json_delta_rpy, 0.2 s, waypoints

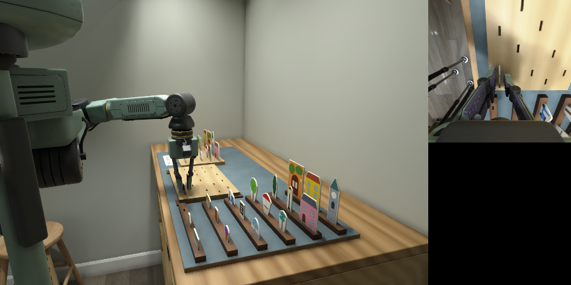R 563 -81 58, 0 0 -100, 71 -71 0, 16. Base. Camera -54 -545 369, 84 49 -23, 50 -87 -1

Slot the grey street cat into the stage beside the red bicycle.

{"arm": {"position": {"x": -2.8, "y": -1.8, "z": 23.1}, "rotation": {"roll": -0.3, "pitch": 0.2, "yaw": -0.3}, "grip": 0.14}, "base": {"forward": -0.3, "left": -0.3, "turn_left": 0.0}}
